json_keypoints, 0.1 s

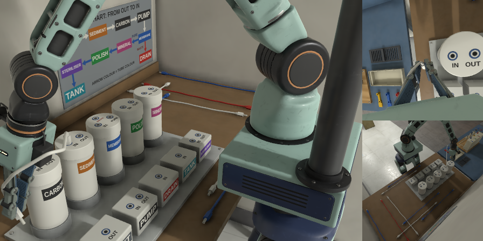R 438 371 142, 26 16 -95, 18 -98 -12, 14. Base. Camera -107 682 626, 43 -77 -48, -87 -49 1
{"arm": {"points": [407.3, 351.4, 256.4, 435.0, 387.4, 144.0, 441.1, 354.0, 140.0]}, "base": [0.0, 0.0, 0.000]}

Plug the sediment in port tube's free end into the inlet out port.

{"arm": {"points": [405.1, 355.2, 258.4, 435.3, 382.4, 145.1, 438.8, 362.4, 143.0]}, "base": [0.5, -0.5, -0.001]}
